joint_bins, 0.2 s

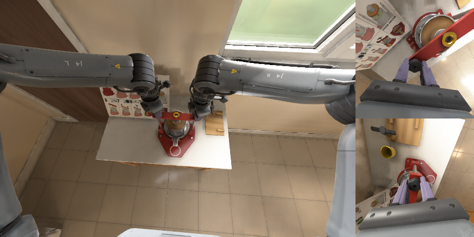R joints 109 17 -113 97 -70 15 60, 483 -66 261, 0 0 -100, -94 -34 0, 31. L joints 118 21 -127 104 -58 20 -60, 482 125 262, 0 0 -100, -76 -64 0, 31. Torso joints 532. Base. Head 4 66. Camera 220 4 802, 41 3 -91, 7 -100 0

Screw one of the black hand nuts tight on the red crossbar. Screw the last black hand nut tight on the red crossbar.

127 128 129 128 127 127 211 0 128 128 128 128 128 128 44 0 128 128 128 128 128 128
